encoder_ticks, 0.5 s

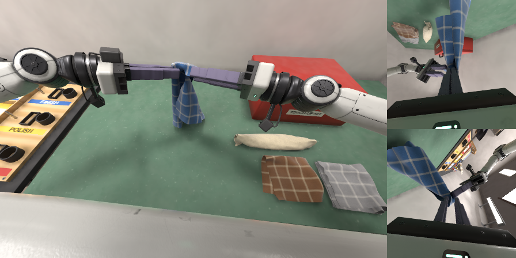R joints 74 54 -82 119 139 -9 -9, 464 30 1063, 30 95 -7, -58 24 78, 21. L joints 75 74 -76 125 129 -21 -37, 469 93 1062, 43 -88 -23, 88 46 -13, 3. Torso joints 310. Base. Head 6 54. Camera 142 7 1269, 58 6 -81, 10 -99 0
2890,2659,1119,3406,3629,1944,1951,21,2905,2894,1180,3465,3521,1811,1632,3,310,0,0,2048,2114,2667

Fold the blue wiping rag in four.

2904,2640,1103,3397,3622,1957,1961,0,2904,2894,1181,3465,3522,1811,1631,5,310,0,0,2048,2114,2667
